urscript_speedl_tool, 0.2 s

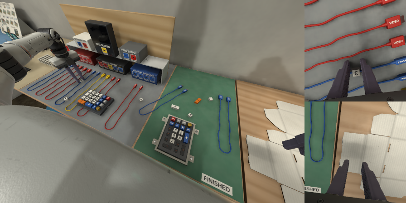R 443 332 80, 0 100 0, 91 0 -40, 30. L -487 446 539, 0 100 0, 55 0 83, 25. Base. Head 25 52. Camera 458, 0 79 62, 100 0 0

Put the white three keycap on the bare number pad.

speedl(in_tool([0.000, 0.000, 0.000, 0.00, 0.00, 0.00]), a=5) # right
rq_move(195) # right
speedl(in_tool([0.000, 0.000, 0.000, 0.00, 0.00, -0.04]), a=5) # left
rq_move(255) # left
set_base([0.000, 0.000, 0.00])
set_head([0.00, 0.00])
